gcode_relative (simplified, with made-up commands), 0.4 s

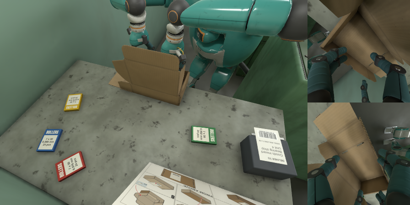R 486 -150 910, 8 4 -100, -99 8 -7, 94, tips 0 -56 146, 12 55 147, -12 55 147. L 464 -1 920, 8 -7 -99, 89 -44 10, 56, tips 0 37 145, 12 -36 147, -12 -36 147. Base. Camera 853 309 1378, -39 -43 -81, -69 73 -5

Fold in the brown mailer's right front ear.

T1 G91 G1 X-37.1 Y-56.5 Z-6.4 A-1.0 B-3.6 C27.7 S102.9
T1 M100 (thumb) 0.0 -4.7 0.0
T1 M100 (index) 0.0 4.0 0.1
T1 M100 (middle) 0.0 4.1 0.1
T2 G91 G1 X8.4 Y-15.1 Z-30.3 A3.1 B3.9 C2.1 S61.7
T2 M100 (thumb) 0.0 2.5 0.0
T2 M100 (index) 0.0 -2.5 0.0
T2 M100 (middle) 0.0 -2.4 0.0
